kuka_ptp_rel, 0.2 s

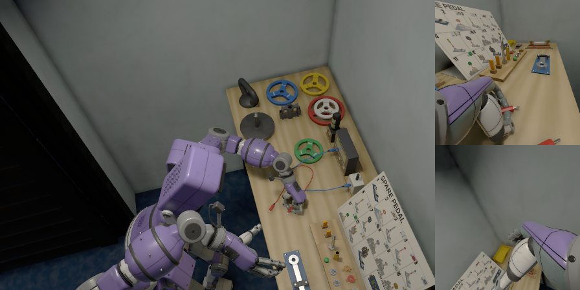R joints 36 145 39 116 119 -62 126, 383 -129 1464, 58 53 -62, 63 -77 -7, 96, tips 15 -12 123, 21 106 124, 4 106 125, -13 107 122. L joints 11 51 -4 103 84 -56 -14, 387 260 847, -18 -42 -89, -92 40 0, 0, tips 18 -34 106, 19 -56 107, 6 -43 71, -10 -40 63. Torso joints 478. Base. Camera 484 -520 2575, -23 51 -83, 96 24 -13

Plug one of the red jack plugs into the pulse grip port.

L: PTP_REL {A1 -2.00, A2 1.54, A3 2.43, A4 2.72, A5 -0.65, A6 0.78, A7 4.23}
L: GRIP(0.2)
L: SET_thumb({thumb_x -1.0, thumb_y 0.5, thumb_z 1.0})
L: SET_index({index_x -0.9, index_y -0.7, index_z 1.8})
L: SET_middle({middle_x 0.0, middle_y -0.1, middle_z -1.2})
L: SET_ring({ring_x 0.0, ring_y -0.1, ring_z -2.2})
